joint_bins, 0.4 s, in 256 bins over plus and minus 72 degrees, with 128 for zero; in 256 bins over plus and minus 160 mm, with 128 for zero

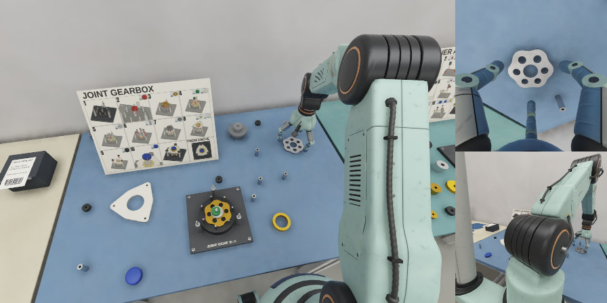R joints 17 46 84 2 44 -37, 546 -170 35, 0 0 -100, 95 33 0, 100, tips 0 -58 147, 50 29 147, -50 29 147. Torso joints 306. Base. Camera 42 197 700, 59 -11 -80, -18 -98 0

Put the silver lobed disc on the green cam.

128 131 127 128 126 128 181 128 128 128 128 128 128 128 128 128 128 128 128 128
